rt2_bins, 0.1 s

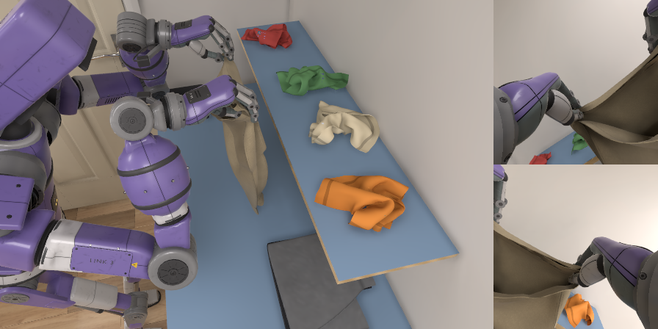R 538 -73 1285, 70 10 -71, 70 10 70, 0, tips 15 37 125, 22 50 126, 5 52 127, -12 47 122. L 537 135 1285, 70 -9 -71, -70 10 -71, 0, tips 16 -36 124, 21 -48 125, 5 -48 126, -13 -47 121. Base. Camera 440 -557 1700, 12 64 -76, 98 -22 -3

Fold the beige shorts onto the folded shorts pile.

0 128 128 128 128 128 128 255 128 128 128 128 128 128 128 128 128 128 128 128 128 128 128 128 128 128 255 128 128 128 128 128 128 128 128 128 128 128 128 124 125 128
